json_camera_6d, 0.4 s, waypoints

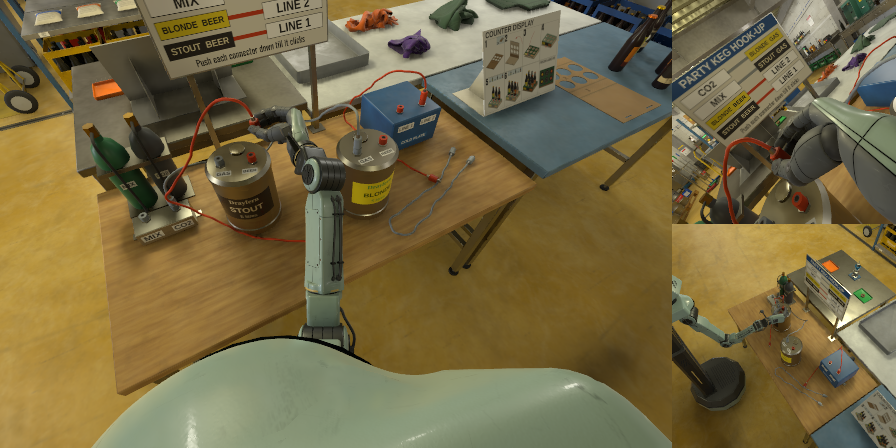R -189 -243 744, -90 -17 40, 37 -78 51, 15, tips 19 39 148, 30 73 150, 8 73 150, -14 52 67. Base. Head -30 54. Camera 798, 0 -59 -81
{"arm": {"position": [-0.189, -0.243, 0.744], "rotation": [-0.225, -0.605, -0.764, 0.371, -0.778, 0.507], "gripper": 0.015, "thumb": [0.019, 0.039, 0.148], "index": [0.030, 0.073, 0.150], "middle": [0.008, 0.073, 0.150], "ring": [-0.014, 0.052, 0.067]}, "base": [0.000, 0.000, 0.000], "head": [-0.524, 0.944]}

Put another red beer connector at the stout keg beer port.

{"arm": {"position": [-0.198, -0.248, 0.745], "rotation": [-0.168, -0.611, -0.774, 0.376, -0.765, 0.523], "gripper": 0.000, "thumb": [0.022, 0.062, 0.140], "index": [0.029, 0.062, 0.146], "middle": [0.008, 0.062, 0.145], "ring": [-0.014, 0.052, 0.068]}, "base": [0.000, 0.000, 0.000], "head": [-0.524, 0.944]}
